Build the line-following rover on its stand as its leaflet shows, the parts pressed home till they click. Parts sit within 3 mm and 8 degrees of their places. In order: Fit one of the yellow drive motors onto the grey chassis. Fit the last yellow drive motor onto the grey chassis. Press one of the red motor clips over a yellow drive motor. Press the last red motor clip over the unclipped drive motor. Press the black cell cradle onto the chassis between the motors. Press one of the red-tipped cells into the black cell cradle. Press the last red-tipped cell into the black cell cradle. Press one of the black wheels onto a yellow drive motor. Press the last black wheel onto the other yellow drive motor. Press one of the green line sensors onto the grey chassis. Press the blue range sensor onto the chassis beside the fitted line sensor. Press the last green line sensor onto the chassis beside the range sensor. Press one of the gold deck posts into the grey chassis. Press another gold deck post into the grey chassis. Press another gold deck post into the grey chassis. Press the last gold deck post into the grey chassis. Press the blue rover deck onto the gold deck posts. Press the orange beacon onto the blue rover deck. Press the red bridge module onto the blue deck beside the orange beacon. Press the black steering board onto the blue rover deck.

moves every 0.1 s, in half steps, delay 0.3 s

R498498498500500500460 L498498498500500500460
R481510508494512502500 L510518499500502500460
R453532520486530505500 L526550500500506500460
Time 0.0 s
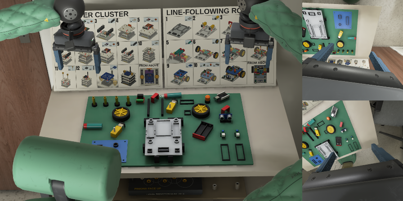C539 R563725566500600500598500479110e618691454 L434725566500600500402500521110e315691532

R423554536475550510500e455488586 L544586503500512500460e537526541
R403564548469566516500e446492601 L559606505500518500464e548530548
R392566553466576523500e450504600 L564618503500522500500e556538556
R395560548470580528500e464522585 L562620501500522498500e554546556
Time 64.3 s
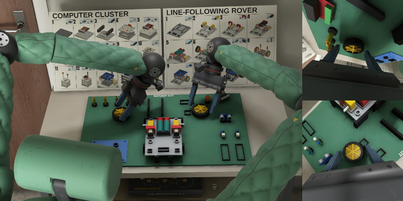C539 R530790589468582452416500555076e599720502 L459789589444582489520500402076e376699560

R498498498500500498460 L498498500500500500460
R498498498500500498460 L498498500500500500460
R498496498500500500460 L498498498500500500460
R498496498500500500490 L496498498500500500490
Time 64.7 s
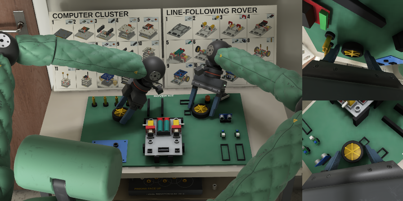C539 R530792589468582452416500555076e600721502 L459792589444582489520500402076e376700560

R498496498500500500490 L498498498500500500490
R498496498500500500490 L498498498500500500490
hold
hold
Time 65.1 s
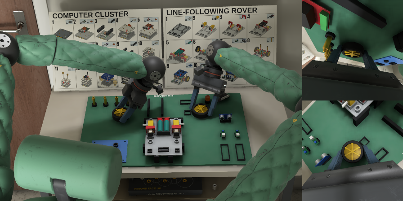C539 R530792589469582452416500555063e600721502 L459792589444582489520500402063e376701560

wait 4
R498496496
hold
hold
hold
R498456498 L498470498e508494497
R498424496504496498500 L500446496502502494500e495482492
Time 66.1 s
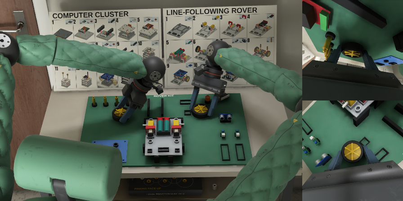C539 R530792589469582452416500555063e600721502 L459792589444582489520500402063e376701560

R499426486519472490500 L509446481506504469500e449486490
R496460474535448483500 L517466465509508441500
R494480472545434480500 L525480458510510423500
R496488474549430486500 L531486459510510417500
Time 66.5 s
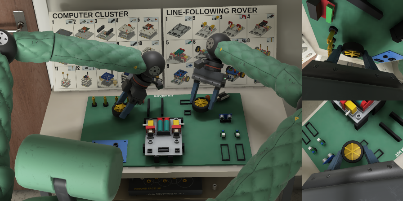C539 R530783589471583453415500552063e600718501 L459786589446584490519500402063e375697559

R496494478552430494500e531490459 L535492459508510417500e367570488
R494496480552430500500 L537492457508512417500e368582484
R490494479553432506500 L535490455506512417500e372598482
R486494479551430514500 L533490455503512415500e382616481
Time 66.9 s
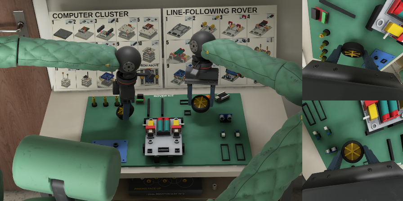C539 R530779584496596472401500514063e602710494 L464782582488599499513500401063e350701555

R482494479548430520500 L530494453501512416500e394624478
R480496477544432527500 L528500454500512420500e412630479
R478496474541432533500 L521514462499510434500e436618483
R478496470537430537500 L514526477498506454500
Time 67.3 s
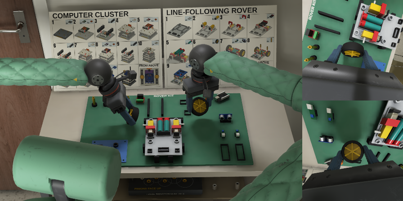C539 R528778579494599512409500458063e613712481 L472780572551586502504500400063e323718550

R475498468533430542500 L507522489498502476500
R475500464528430548500 L502510496499500490500
R477504460520432551500e524594470
R479510458514432549500 L500498496
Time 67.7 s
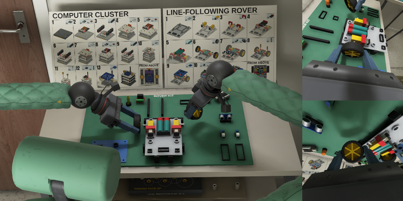C539 R523778574461588528442500419063e626726465 L476784566581559498498500400063e309739546

R484524469507446540500
R487534483502464528500
R491526493501482516500
R496508496
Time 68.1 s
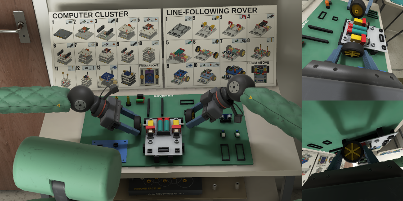C539 R519780566425565511486501401063e632745456 L476784565582557499498500400063e307742545

hold
L498496498
hold
hold
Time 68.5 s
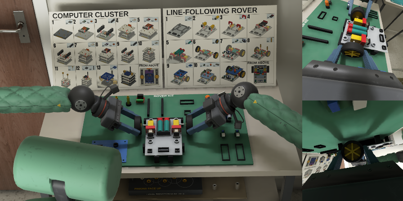C539 R518785565418557503497501400063e632754457 L477785566582557498498500400063e308742545

R498498500
R498498500
hold
R498498498
